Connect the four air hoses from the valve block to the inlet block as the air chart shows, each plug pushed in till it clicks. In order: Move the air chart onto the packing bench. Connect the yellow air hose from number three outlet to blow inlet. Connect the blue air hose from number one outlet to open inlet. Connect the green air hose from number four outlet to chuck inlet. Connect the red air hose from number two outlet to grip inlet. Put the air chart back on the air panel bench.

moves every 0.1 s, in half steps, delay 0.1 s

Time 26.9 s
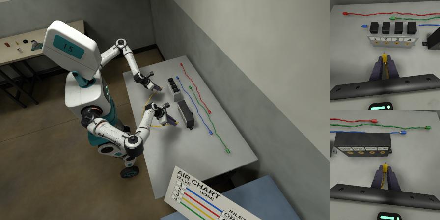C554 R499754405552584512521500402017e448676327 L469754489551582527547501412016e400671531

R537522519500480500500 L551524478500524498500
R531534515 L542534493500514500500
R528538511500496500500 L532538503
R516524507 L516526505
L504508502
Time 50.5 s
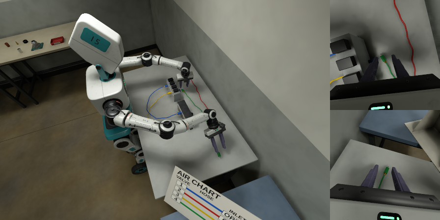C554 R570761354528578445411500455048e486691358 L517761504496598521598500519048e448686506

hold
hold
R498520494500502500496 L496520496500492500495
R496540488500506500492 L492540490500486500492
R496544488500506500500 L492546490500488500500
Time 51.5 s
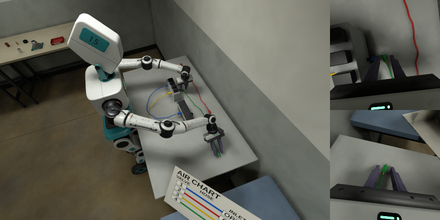C554 R569773350526578443409500459038e486697362 L516768502494597522596499528037e448691501

R504502504
R502500504498500500462
hold
hold
R504502502
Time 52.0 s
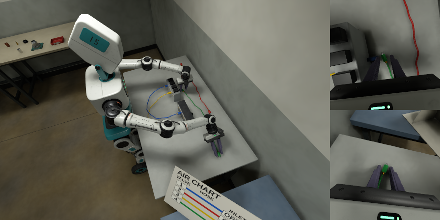C554 R569773351526578443409500459017e486697362 L516768502494597522596500528037e448691500

hold
hold
L496546498496498498463
hold
hold
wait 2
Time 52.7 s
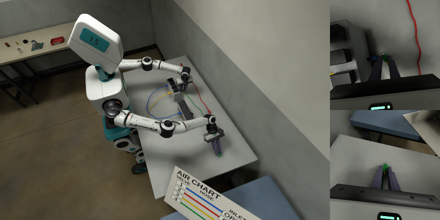C554 R569773351526578443409500459017e486698362 L515770501493597521596500529007e448692502

R502502500 L502506504500500502500
hold
hold
hold
hold
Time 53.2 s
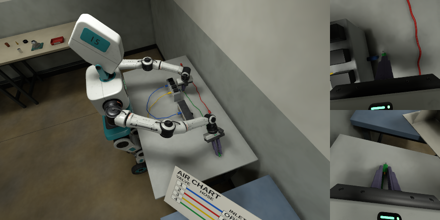C554 R569773351526578443409500459017e486697362 L516770501493597521596501529000e448692501

R495498514500504500500 L497484514500498498517
R489496532500508500500 L491464528500496498529
R482494549500514500500 L482464543498492498500
R478496555500520500500 L476476553498488500540
R478500557498524500500 L478484555498488500500
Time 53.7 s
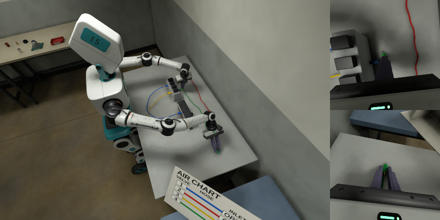C554 R567772359521578441406500467017e487698370 L513764509493598521594499534019e445687515

R480502551498522502500 L480486549498488500500
R487502532500512500500 L487492530
R494500510 L494498510
L498500498500500500500
hold
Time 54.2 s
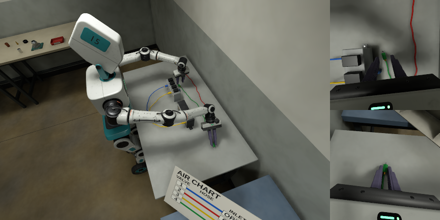C554 R563772368514578439402500479017e487699380 L509762517492598519592500540040e442685523

hold
hold
hold
L498516500504490502497
L496530502506482504495
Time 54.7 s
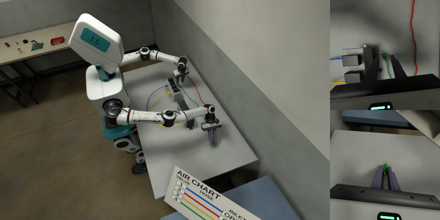C554 R563772368513578439402500479017e487699380 L509762517492598519591499541040e443686521

L496538502508480504500
L496538502508482504496
L498538502504490502500
L498534502
L500520502
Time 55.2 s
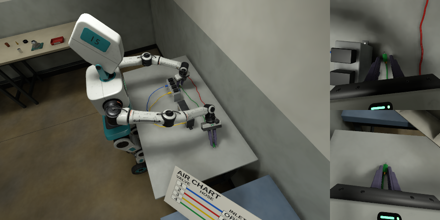C554 R563772368514578439402500479017e487699380 L508772518485596523584500554033e445693513

hold
hold
L500502498500500500467
hold
hold
L500502500
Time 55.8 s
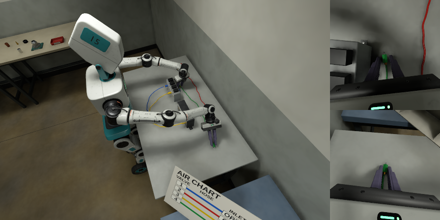C554 R563772368514578439402500479017e487699380 L508774518485596523584500554017e445693513

hold
hold
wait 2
R502470500 L500470500
R502438500 L500436500
R498422500 L500416502
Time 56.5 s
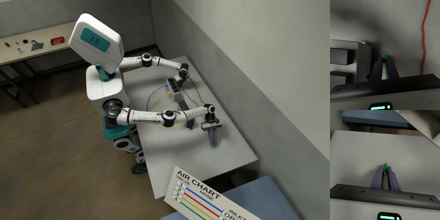C554 R563767368514578438402500478017e488695377 L508769517486596523584500554016e445689515

R496418500 L498414500
R494414500500496502500 L496414500502504500500
R488414500500488502500 L490418500504512500500
R476420501500478500500 L480428499506522502500
R466426503500470500500 L474440499510528502500
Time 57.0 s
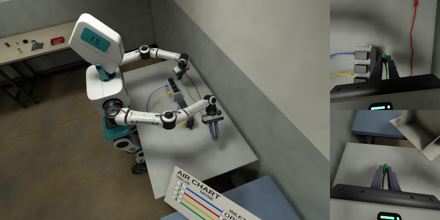C554 R561744368518578440404500471017e488683362 L507746517488596526588498548016e442676522

R462430503500468500500 L472448499512532502500
R460432503500466500500 L470450497510534504500
R460440505500464502500 L470454493508534504500
R458450506500466504500 L468458487508534502500
R456460506498466504500 L467464481508534502500
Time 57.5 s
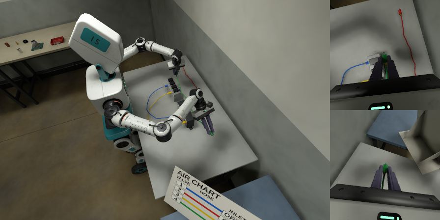C554 R550725369538578449419501441017e480675341 L499732516496592538598497517016e437666531

R456468508498466506500 L465468475506534504500e479458513
R456480508498468506500 L463474469504536504500e480456509
R454492510496470508500 L461480463502536504500e482470511
R454502512496470508500 L462486457500534504500
R454508512496470508500 L462490453500534506500
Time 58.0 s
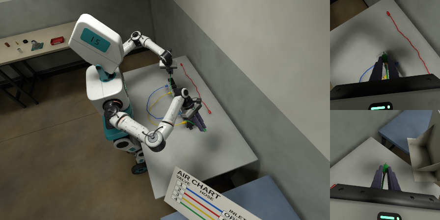C554 R537719372548578461442495419017e472674330 L488724507509591542598499482016e431658535

R453514516496470508500 L464498453500536506500
R453520524496470508500 L468504453500536504500
R453526532496468506500 L474514457498536504500
R455532538496468504500 L480522457496536506500
R456538546498468504500e496506496 L488530458496534506500
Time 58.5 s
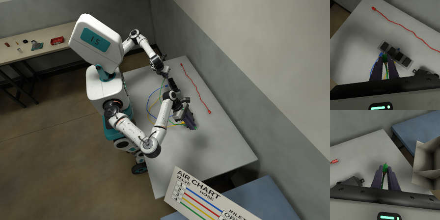C554 R524724378554579473469489406017e468676324 L480725495519591536586502449016e430657536

R458544554498468502500e504504504 L493538460496536506500
R458548564498468500500 L497546462494536506500
R457554570500468500500 L501554464492534504500
R457558576500466500500 L507560466494536504500
R457560578500466498500 L509562466494536506500e510546502
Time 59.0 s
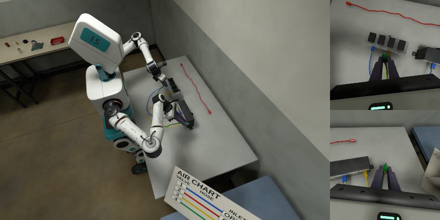C554 R512738395560579489500487401017e472680329 L479738484525594524564503423016e433665536

R457560580502466498500 L511564466492536506500
R459560579502466498500e528524547 L511564468492534504500
R467558569500472498500e528524545 L511560472494530504500
R482556557500478500500 L513556480496524502500
R503552538502486500500 L514552491496512500500
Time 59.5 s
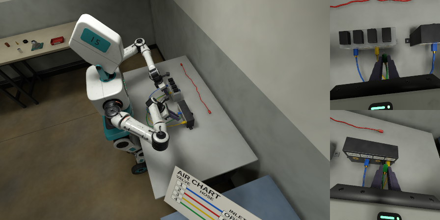C554 R502754416562578507528486405017e480688342 L482756475526596511536501407016e435677536

R519544519 L516546501498504500500
R518526507500498500500 L510526502
L504508502
R500500500
hold
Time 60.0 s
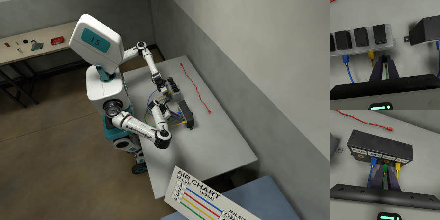C554 R504762420562578510533486407017e481691343 L484764475526596509533500405016e436681535

hold
R506500500 L508498502
R514498503 L518496505
R520498505 L520496507
R520498507 L520498507
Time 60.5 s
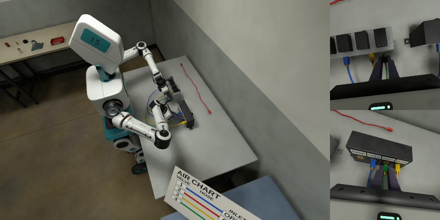C554 R506762421562578510533486407017e481691343 L487763476525596509533500405016e436681535

R524500509 L524498509
R528500509 L528498511
R528500509 L526498509
R520500507
R510498504 L508498504
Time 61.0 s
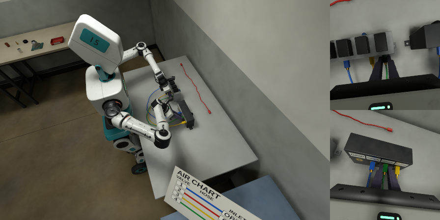C554 R508762421561579510533486407017e481690344 L489763476524597508533500405016e436681534

R500498500 L498498500
R498498500 L496498500
hold
hold
R502498502 L500498502
R504498502502500498514 L502498502500500500513
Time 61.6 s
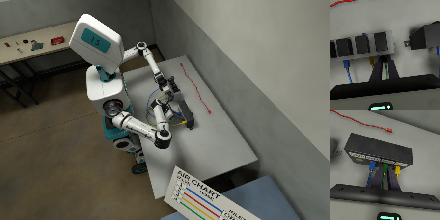C554 R508762421562578510533486407017e481691343 L489763476526596509533500405016e436681535

hold
R504498502
L502498502
hold
hold
